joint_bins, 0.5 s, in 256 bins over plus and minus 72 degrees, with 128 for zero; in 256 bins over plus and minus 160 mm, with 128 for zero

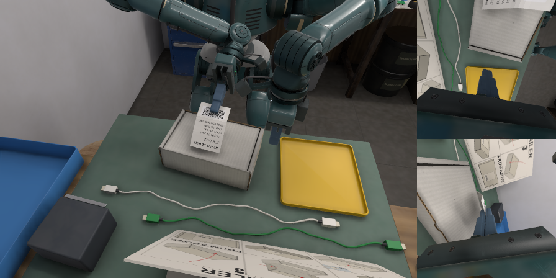R joints 112 7 -110 112 -135 93 28, 509 0 157, 89 -14 -43, 42 -7 90, 0. L joints 114 20 -115 64 -62 86 -61, 575 145 146, 1 -1 -100, -99 15 -1, 0. Torso joints 294. Base. Camera 994 70 585, -66 -12 -74, -17 99 -1

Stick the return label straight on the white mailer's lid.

128 128 128 128 128 128 128 0 128 128 128 128 128 128 128 0 128 128 128 128
